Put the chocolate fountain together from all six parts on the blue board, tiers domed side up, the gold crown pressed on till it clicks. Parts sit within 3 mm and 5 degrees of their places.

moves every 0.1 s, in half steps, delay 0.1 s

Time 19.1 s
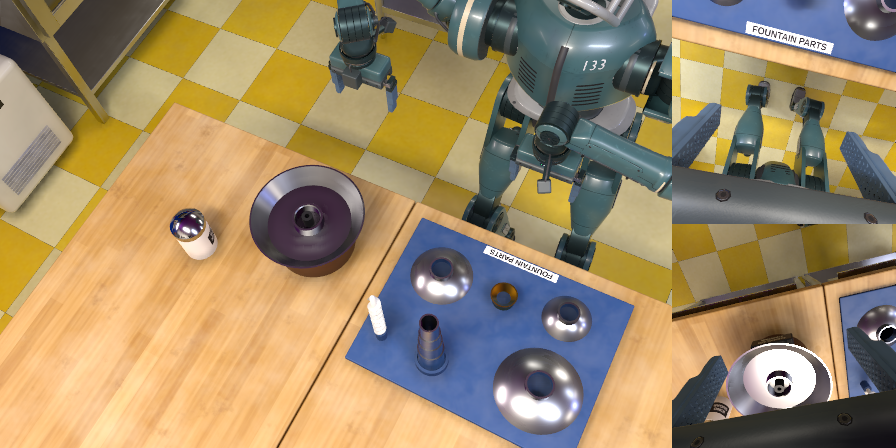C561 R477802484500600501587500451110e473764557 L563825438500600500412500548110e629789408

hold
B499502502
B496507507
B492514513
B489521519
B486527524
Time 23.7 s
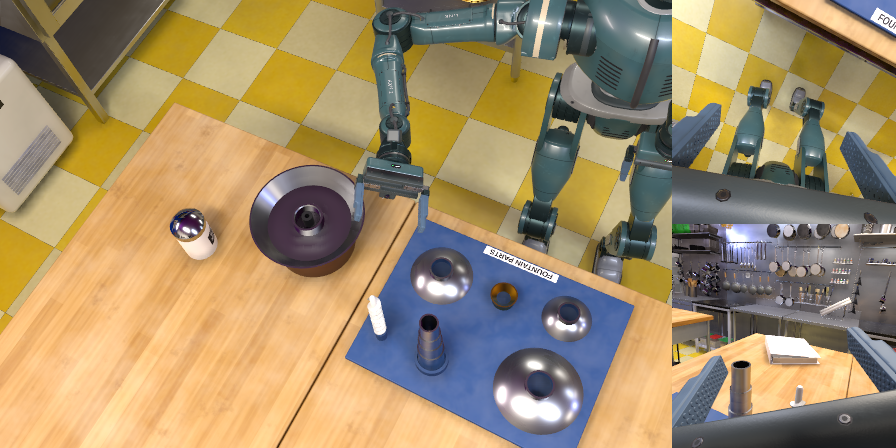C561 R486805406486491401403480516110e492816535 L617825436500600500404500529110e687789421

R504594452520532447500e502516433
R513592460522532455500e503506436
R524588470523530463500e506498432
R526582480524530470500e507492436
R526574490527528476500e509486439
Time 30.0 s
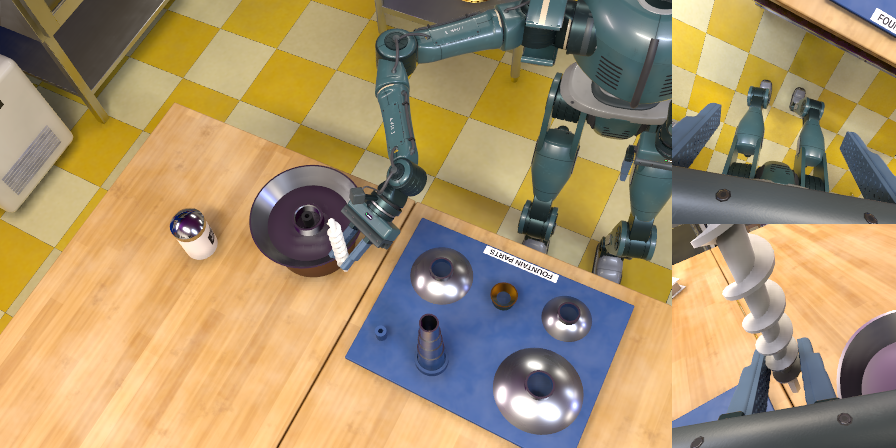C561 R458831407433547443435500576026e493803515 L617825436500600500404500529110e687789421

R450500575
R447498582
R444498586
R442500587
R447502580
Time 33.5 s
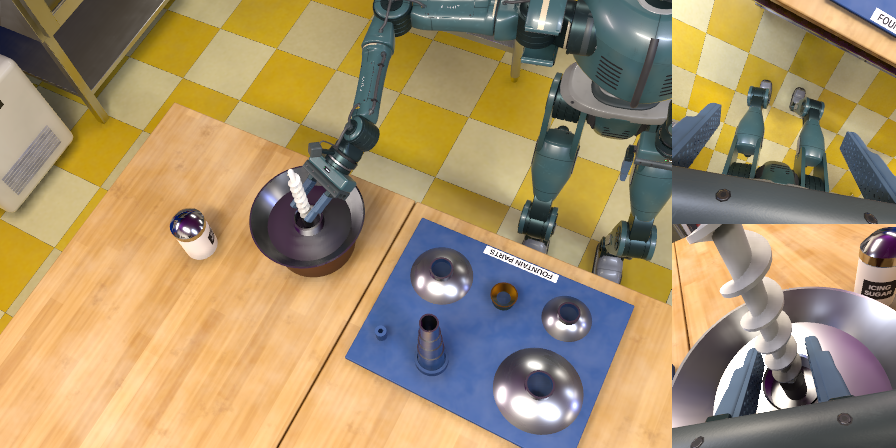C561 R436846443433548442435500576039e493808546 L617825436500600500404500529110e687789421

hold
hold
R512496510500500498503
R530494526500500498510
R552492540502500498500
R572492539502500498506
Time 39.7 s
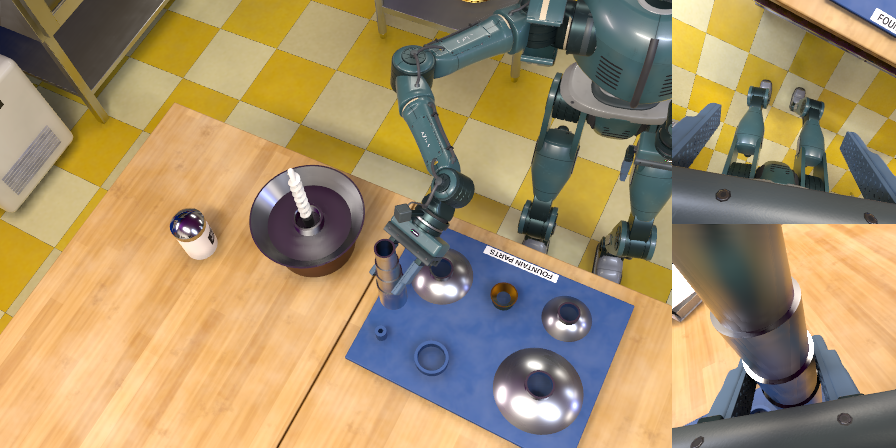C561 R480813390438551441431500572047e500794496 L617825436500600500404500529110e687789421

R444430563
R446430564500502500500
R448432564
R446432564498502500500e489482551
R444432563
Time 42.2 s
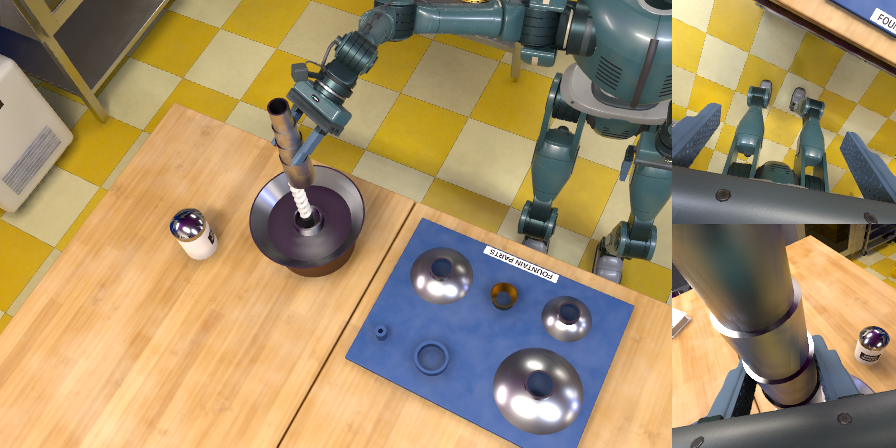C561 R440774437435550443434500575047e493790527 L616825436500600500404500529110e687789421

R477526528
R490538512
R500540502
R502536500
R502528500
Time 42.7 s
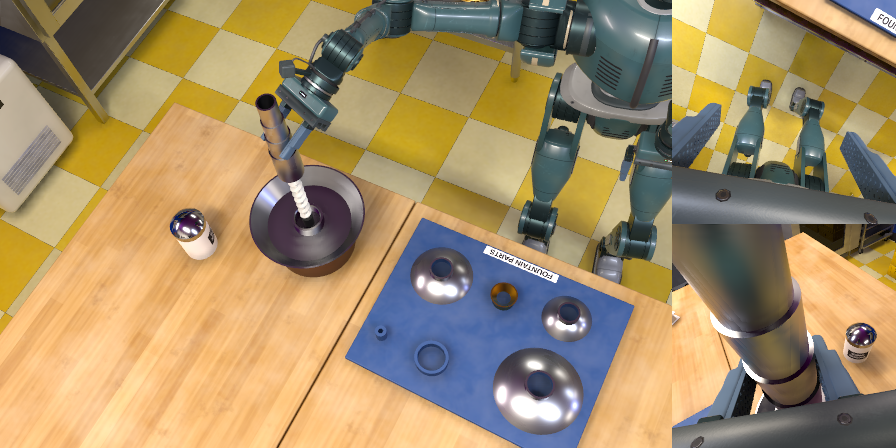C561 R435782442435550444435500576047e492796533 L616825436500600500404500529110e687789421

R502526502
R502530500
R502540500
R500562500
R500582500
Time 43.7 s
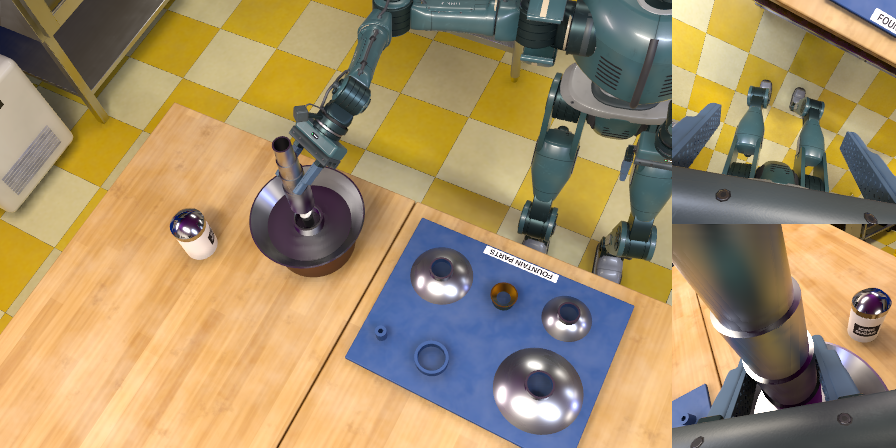C561 R435818442434550444435500576047e493805544 L617825436500600500404500529110e687789421

R502550502
R502532500
R502524500
R502522500
R500524502500500500508
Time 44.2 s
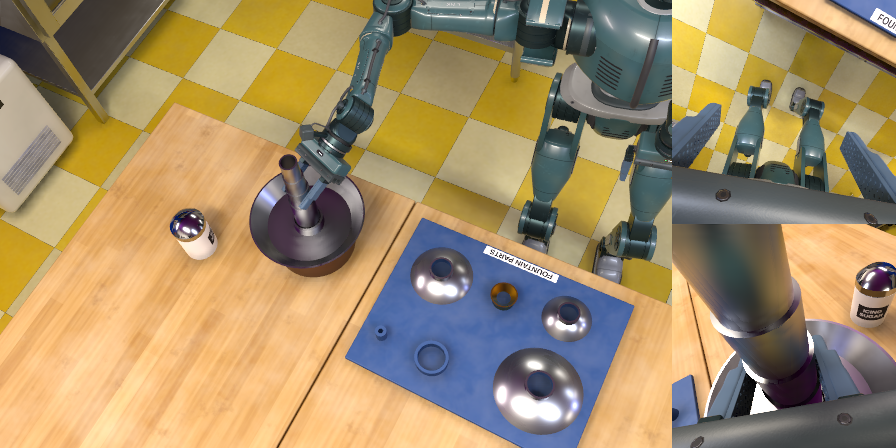C561 R435830442435550444435500576047e493807545 L617825436500600500404500529110e687789421

R500524502
R500522502
R502510500
hold
R502502500
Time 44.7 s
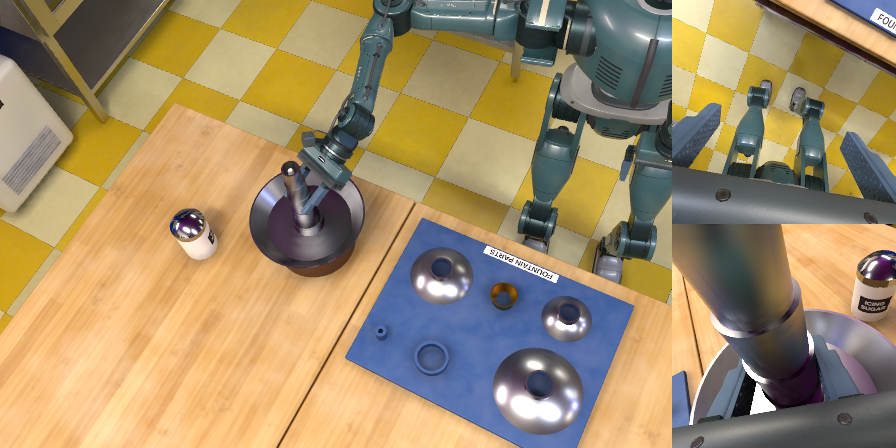C561 R435835442435550444435500576047e493807545 L617825436500600500404500529110e687789421

hold
R500502500500500500514
hold
hold
hold
R500500500
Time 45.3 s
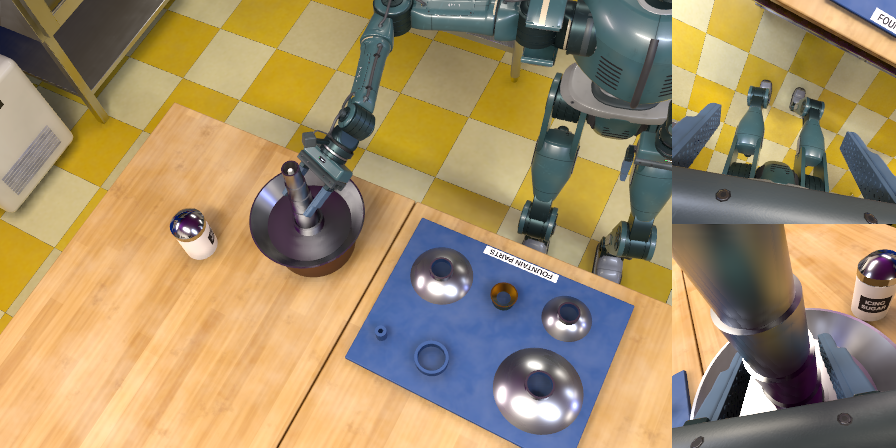C561 R435835442435550443435500576061e493807545 L617825436500600500404500529110e687789421

hold
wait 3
R498500500
hold
hold
hold
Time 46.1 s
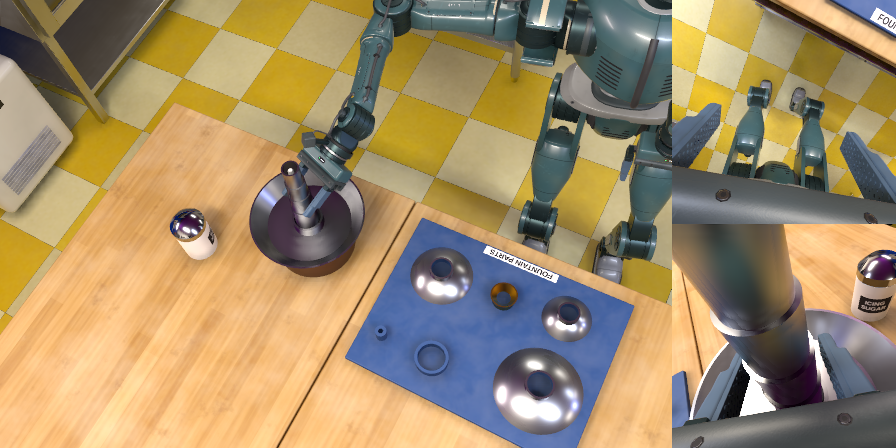C561 R435835442435550444435500576061e493807545 L617825436500600500404500529110e687789421

R514498513500500500503
R530496526500500500509
R552492540
R572492541498500500504
R587498515500496500500
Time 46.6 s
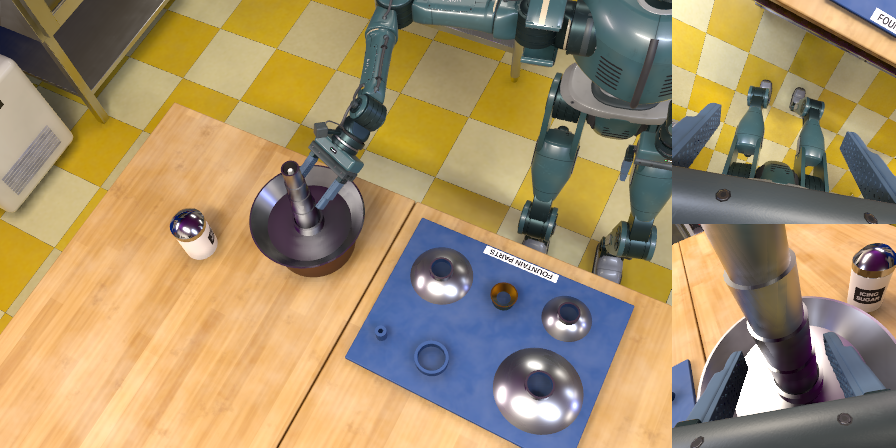C561 R446834449435550443435500576074e495808554 L617825437500600500404500529110e687789421

R593508482500492500500
R588516449500488500500
R585522432500488500500
R582522427500488500500
R584522427500488500503
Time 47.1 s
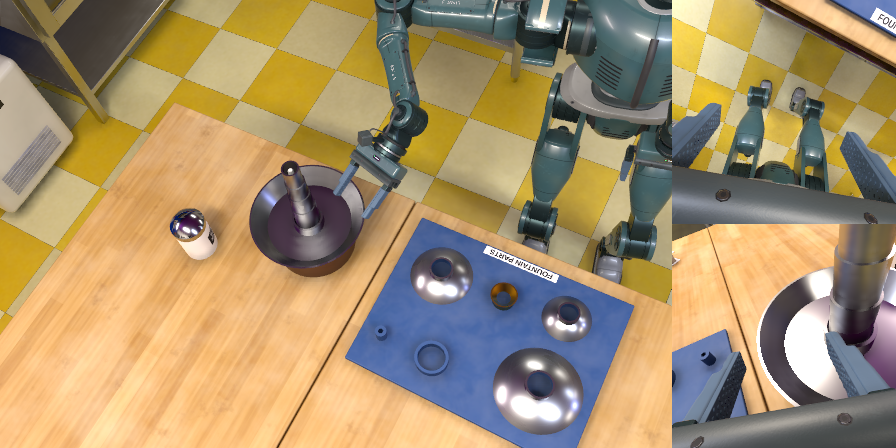C561 R469838437440550437428500569074e493808546 L617825436500600500404500529110e687789421

R582522427500488500500
R582522427500486500500e494494420 Le500500500
R582522425500486500500
R580520427500488500500
R582524429500488498500
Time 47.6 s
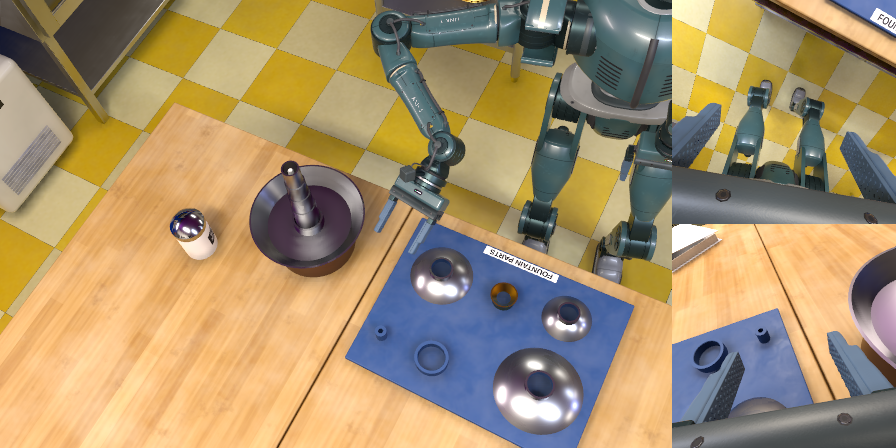C561 R491844417448550431420500560077e492807524 L617825437500600500404500529110e687789421

R582520427500488500503
R582520427500488500500
R584520427500486500500e526502411
R582522429500486500500
R582522427500488500500
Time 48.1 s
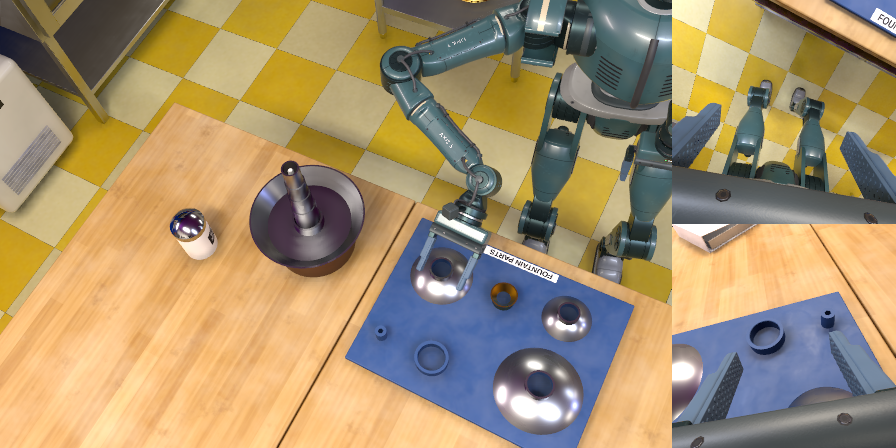C561 R513850397456550425414500551080e497808500 L617825436500600500404500529110e687789421

R584522427500488500500
R582520427500488500503
R582522429500486500500
R582522429498486500500
R584522427498488500500
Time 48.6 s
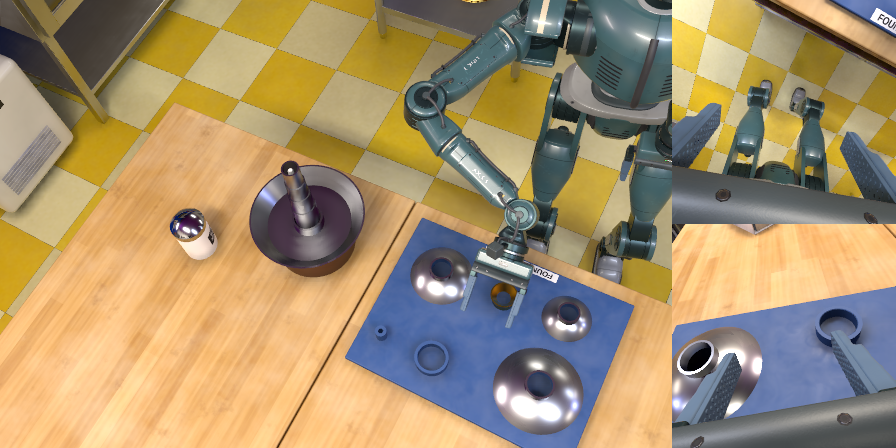C561 R535856377465550421409500540083e510813480 L617825436500600500404500529110e687789421

R583520429500488500500
R579520431500488500500e567508443
R572520436500488500503
R557514451500490500500
R538510468
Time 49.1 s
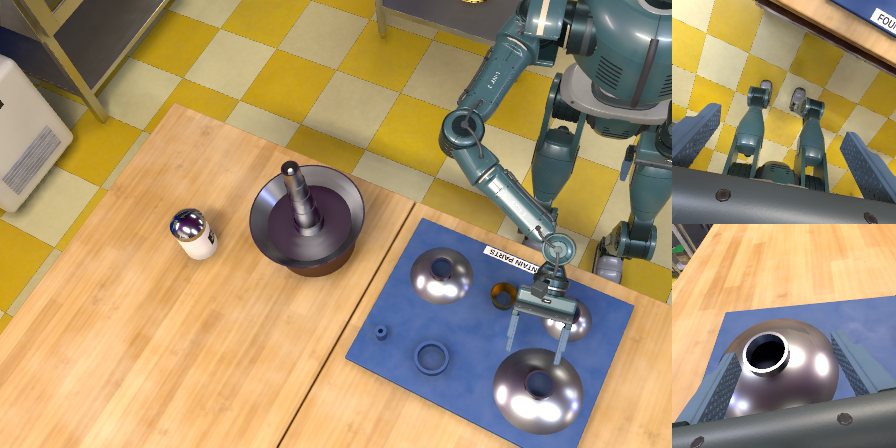C561 R555861360473550418405500531086e527816465 L617825436500600500404500529110e687789421

R517504483
R505502495500498500500
R500500500
hold
hold
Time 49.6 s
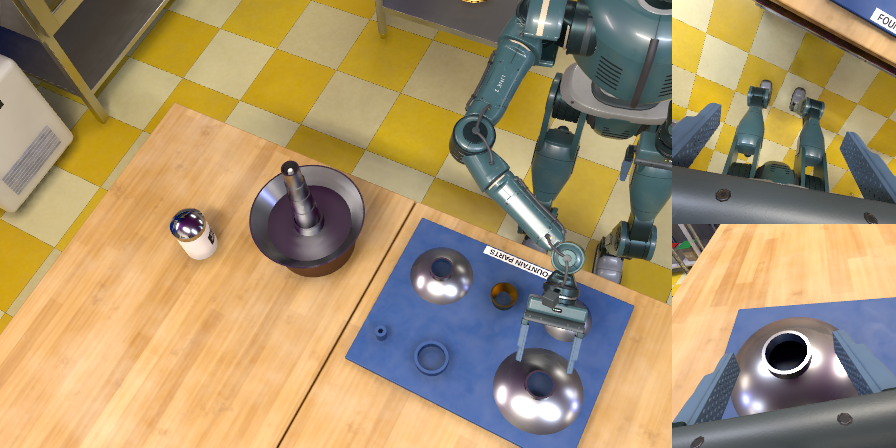C561 R557861358474550417405500530086e530817463 L617825437500600500404500529110e687789421

hold
R497512491500500498497
R495526481500500498489
R493540470
R494544466500500500492
R493538472
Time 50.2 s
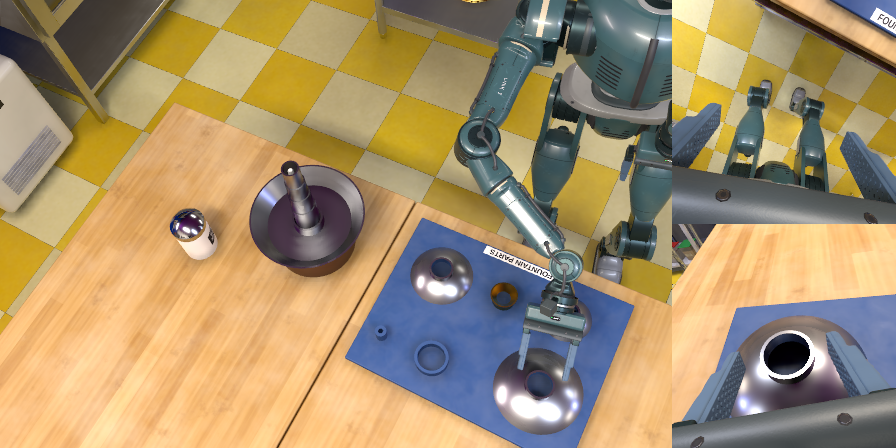C561 R556868353475550417405500530071e535821461 L617825436500600500404500529110e687789421

R493528481
R496516489
R501506496
hold
R500498500500500500460
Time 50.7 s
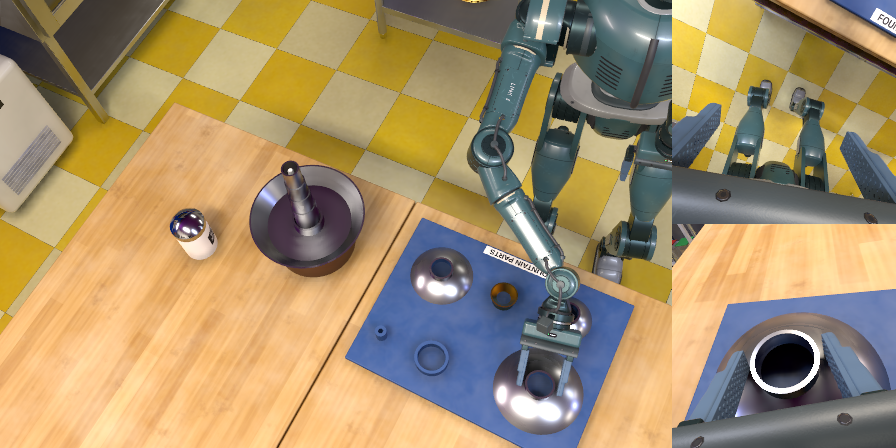C561 R555873349475550417405500530068e539823460 L617825436500600500404500529110e687789421

R500498500500500500460
R500500500500500500460
R500500500500500500460
R500500500500500500490
R500500500500500500490
R500500500500500500490
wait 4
R500480500
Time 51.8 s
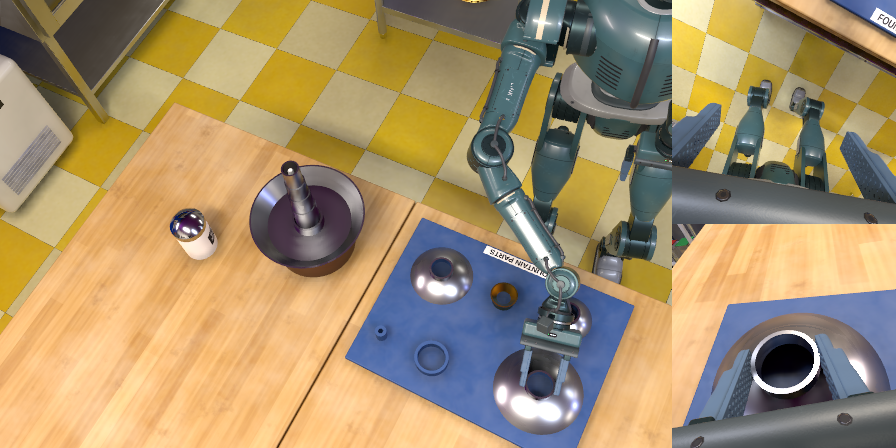C561 R555873349475550417404500530056e539823460 L617825436500600500404500529110e687789421

R498458502
R488430508500502500500
R476414518500504500500
R455412535500506500500
R439422548500508500500
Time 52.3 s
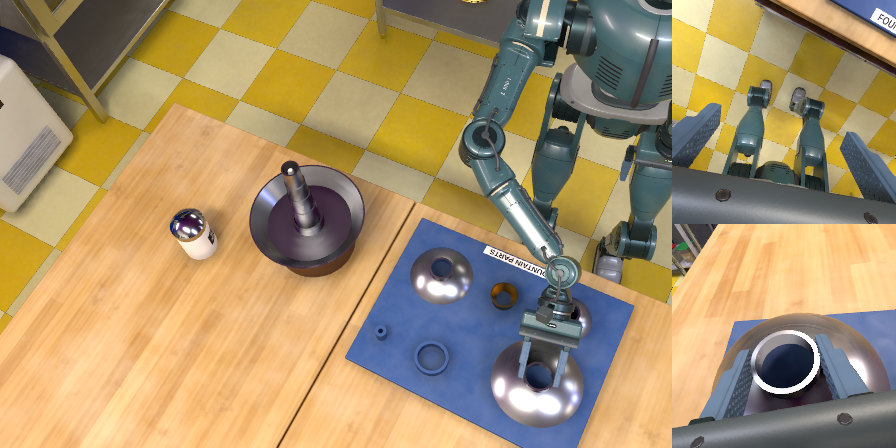C561 R551857352473550418405500532056e530814463 L617825436500600500404500529110e687789421

R425432556500510500500e427456548
R423438559500510500500e432458553 Le500500500
R420440561500510500500e435464556
R420442563500512500500e441466561
R420440561500512500500e447470562
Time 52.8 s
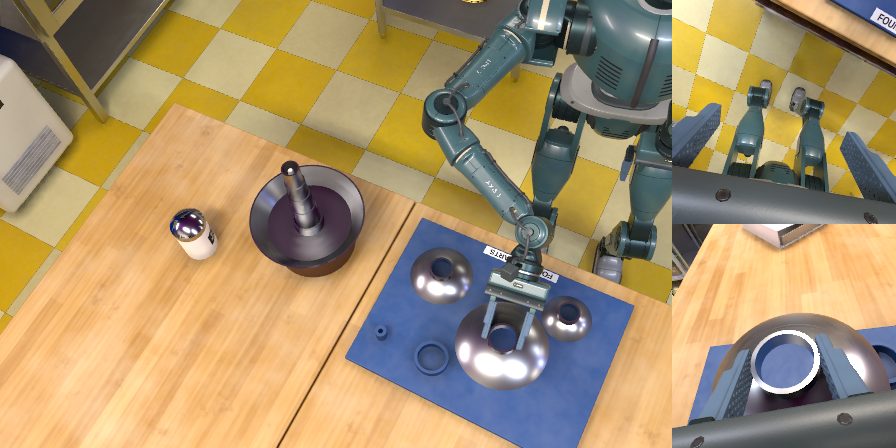C561 R532839367466550421408501540056e512803478 L617825436500600500404500529110e687789421

R420440561500510500500e450476564
R420440561500510500500e456476563
R420442561500512502500e460476568
R420440561500512502500
R422440561500510500500
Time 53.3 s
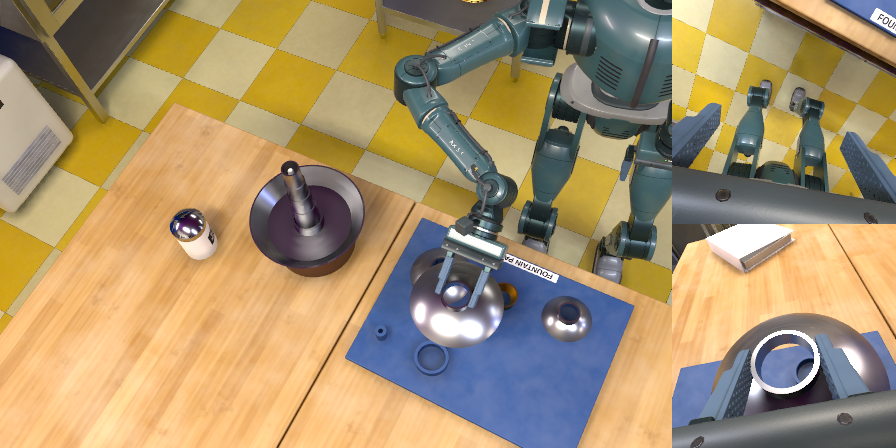C561 R511824384458550424413500549056e500797495 L617825436500600500404500529110e687789421

R422442561500510500500
R420440561500512500500
R423440559500512500500
R424442560500510500500
R422440561500510500500
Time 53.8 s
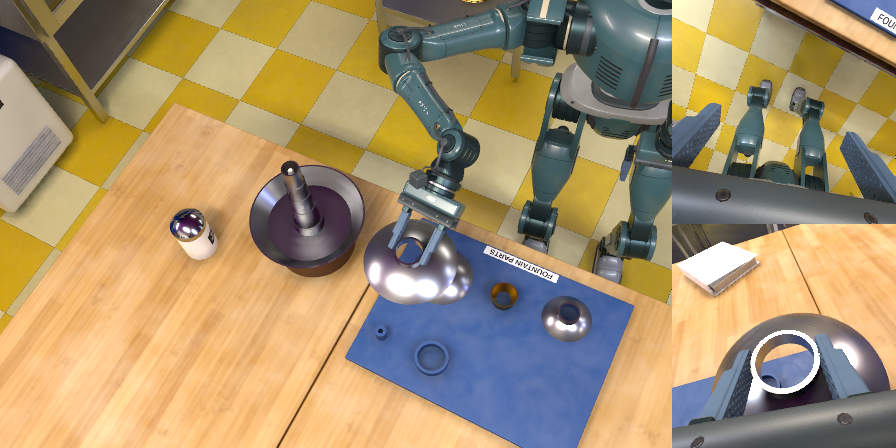C561 R490808401451550429418500557056e494795512 L617825436500600500404500529110e687789421

R422440561500512500500
R420442561500512500500
R420448563500512502500
R417456567500512502500
R415468568500512500500e496502544
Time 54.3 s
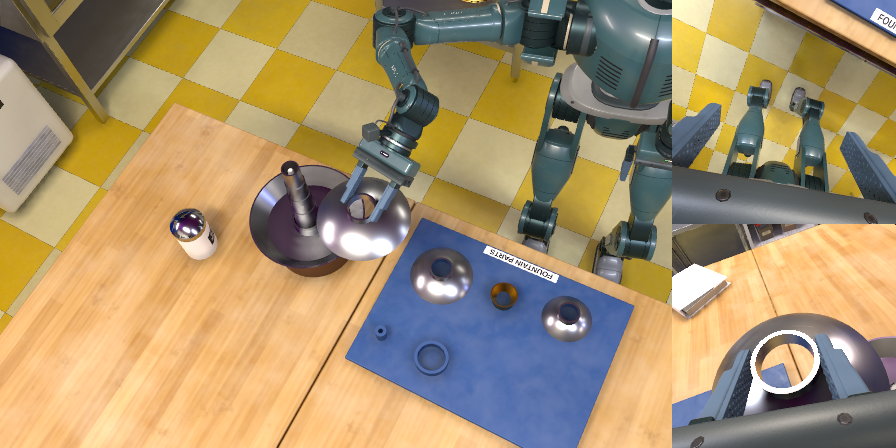C561 R469793418444550434424500565056e493795524 L617825436500600500404500529110e687789421

R411480570500512500500e497506550
R411490570500512500500
R410496572500512500500
R415502566500512500500
R434518553500510502500
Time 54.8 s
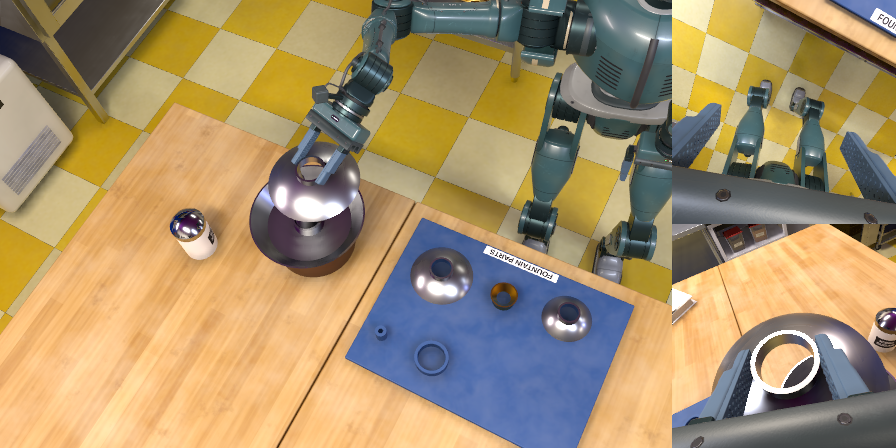C561 R445789437437550441432500573056e492798535 L617825436500600500404500529110e687789421

R455534535500506502500
R479540517500504500500
R493538505
R500524500
hold
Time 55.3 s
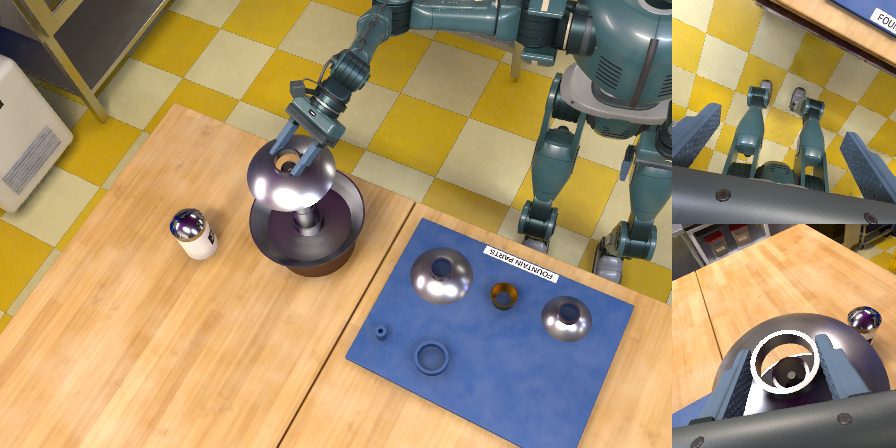C561 R436798443434550444435500576056e492802540 L617825436500600500404500529110e687789421

R502498500
hold
hold
hold
R500512500
R500530500
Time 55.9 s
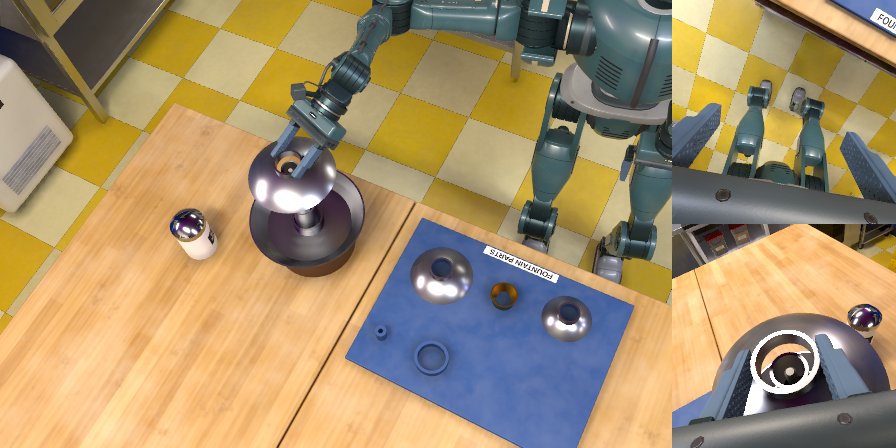C561 R437799443434550444435500576056e492802540 L617825436500600500404500529110e687789421

R500552500
R500566500
R500574500
R500574500
R500560500
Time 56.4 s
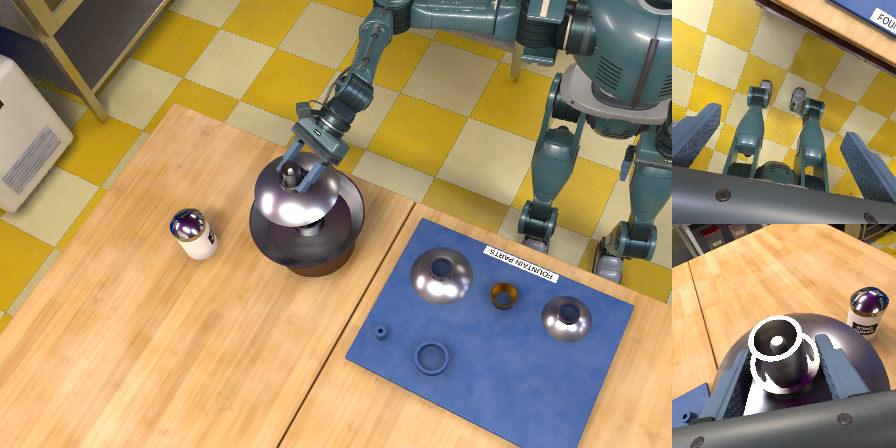C561 R437816443434550444435500576056e493805545 L617825436500600500404500529110e687789421

R500544500
R500528500
R502522500
R502522500
R500528500
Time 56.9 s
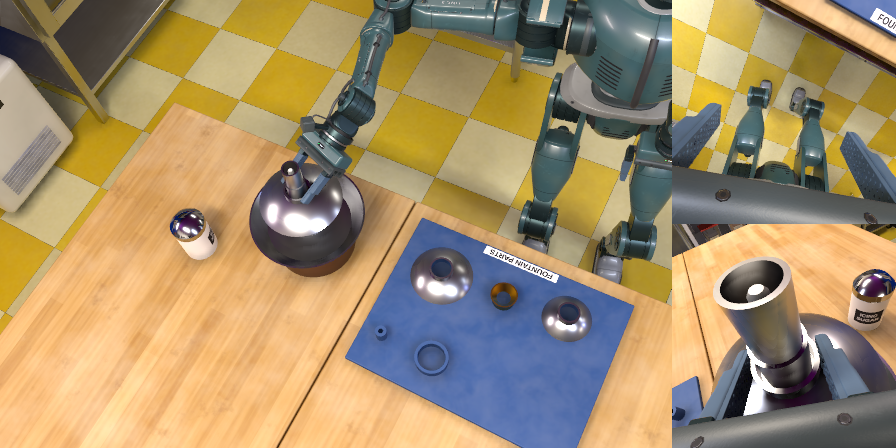C561 R437825443434550444435500576056e493806546 L617825436500600500404500529110e687789421

R500538500
R500546502500500500508
R500542502
R500532500
R500516500
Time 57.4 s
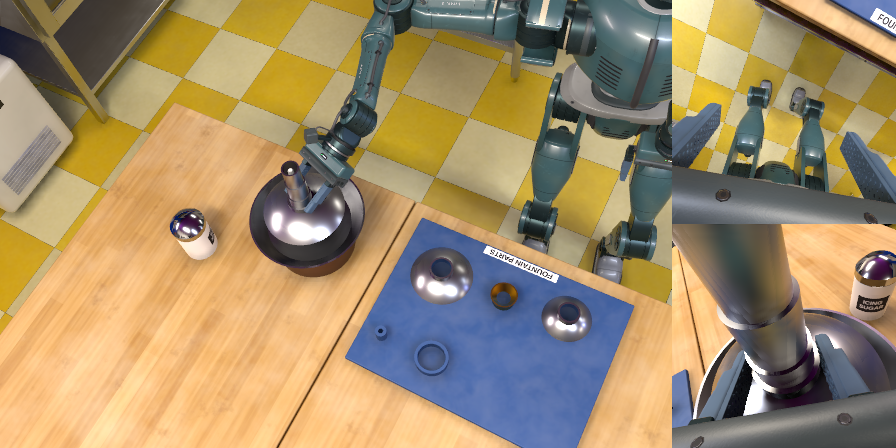C561 R436835443434550444435500576057e493807547 L617825436500600500404500529110e687789421

hold
hold
R500502500
hold
hold
R500502500500500500513
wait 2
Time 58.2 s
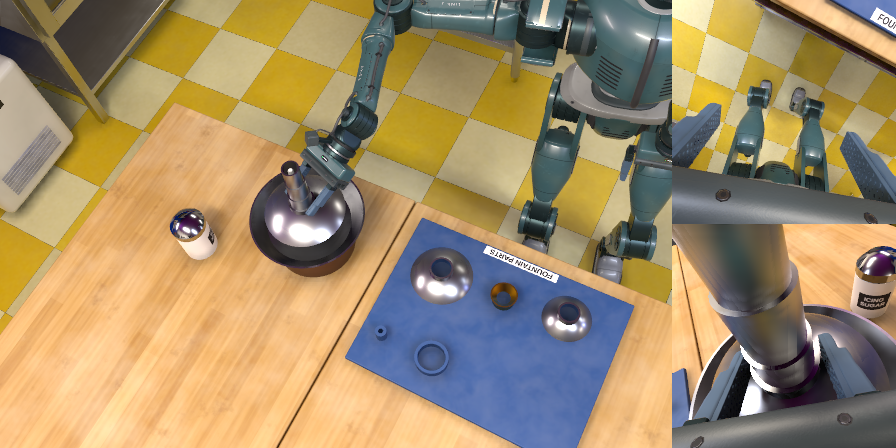C561 R437836443434550443435500576070e493807547 L617825436500600500404500529110e687789421

hold
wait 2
R514496513500500500503
R532494528500500500510
R556492542
R575492548500498500500e520514558
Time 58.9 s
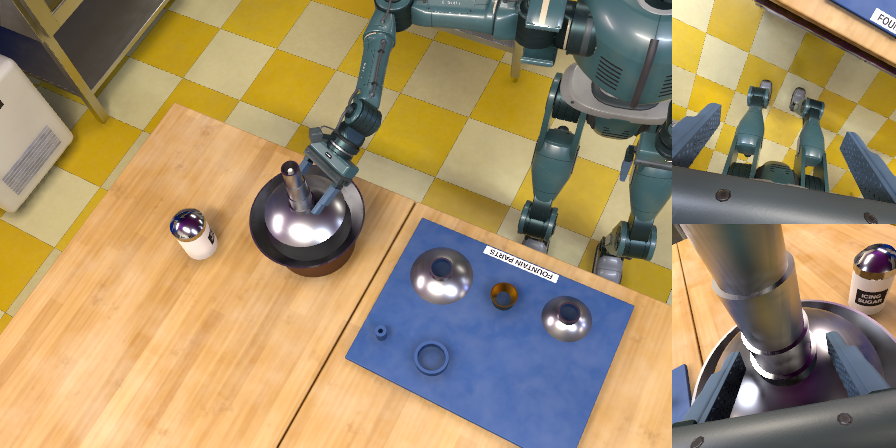C561 R441835447434550444435500576080e495808553 L617825436500600500404500529110e687789421

R593498526500494500500e517514542
R598506495500492500500e508506514
R601516467500490500500e495498485
R601528455500488500500
R598536450500486500500
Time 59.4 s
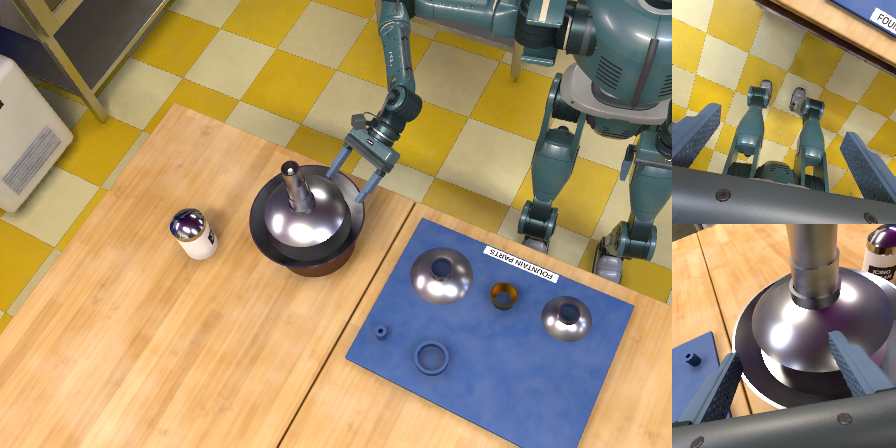C561 R466837448438550439430500571080e496809555 L617825437500600500404500529110e687789421

R596540450500486500500
R596546452500488498500
R593550453500488498500
R591552455500488500500e488498419
R591554455500488500500e491498411
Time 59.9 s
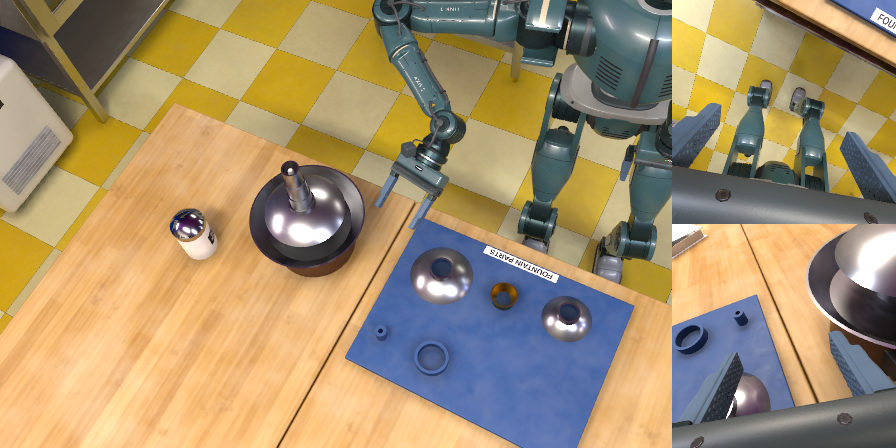C561 R492849435446550433422500563080e492808537 L617825436500600500404500529110e687789421

R589554455500488500500
R580550459500490500500
R562538468500492500500
R544524479500494500500
R522512490
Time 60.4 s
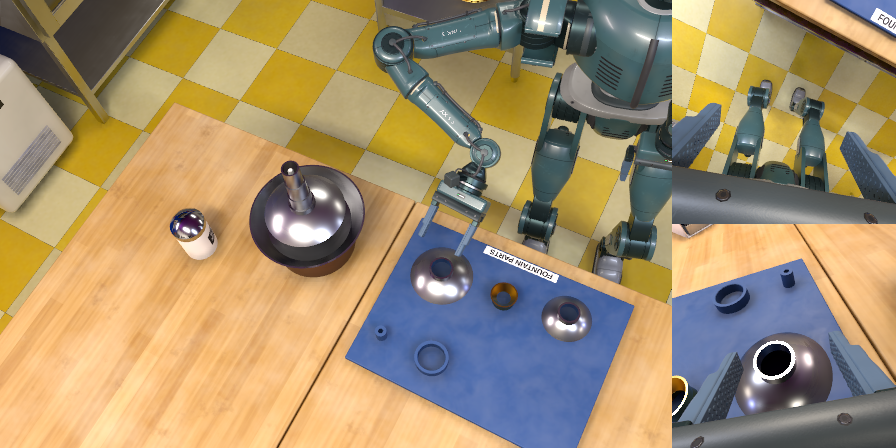C561 R512861424452550428417500556080e492810517 L617825436500600500404500529110e687789421

R507504497
R500500500
hold
R498502498500500500497
R494512491
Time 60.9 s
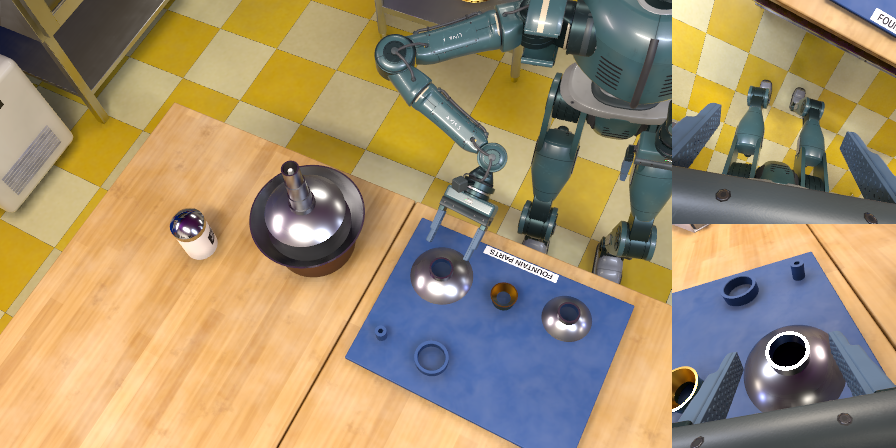C561 R514862423452550428417500555077e493811516 L617825436500600500404500529110e687789421

R489524482502500498492
R486538475
R483544471500498500493
R484540475500498500500
R489528482
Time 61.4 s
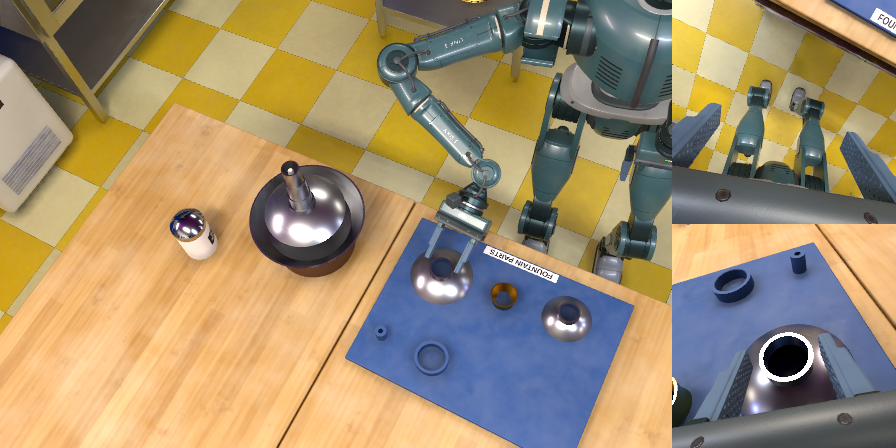C561 R510872417453550428416500555062e494814511 L617825436500600500404500529110e687789421

R494514491
hold
hold
R502500500500500500460
R500500500500500500460
